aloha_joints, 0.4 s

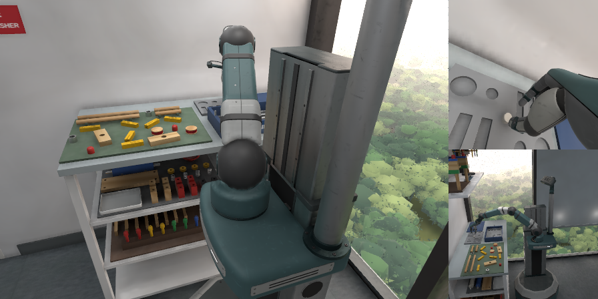R joints 107 45 63 34 7, -136 -706 69, 7 -3 -100, -39 -92 0, 13, tips 15 27 124, 15 67 126, 6 43 72. Torso joints 472. Base. Camera 259 480 460, -27 -83 -49, -95 31 1
[1.868, 0.783, 1.102, 0.602, 0.128, 0.14, 0.015, 0.027, 0.124, 0.015, 0.067, 0.126, 0.006, 0.043, 0.072, 0.472, 0.000, 0.000, 0.000]

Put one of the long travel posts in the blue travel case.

[1.861, 0.783, 1.040, 0.674, 0.005, 0.14, 0.014, 0.026, 0.124, 0.015, 0.068, 0.126, 0.006, 0.044, 0.074, 0.472, 0.000, 0.000, 0.000]
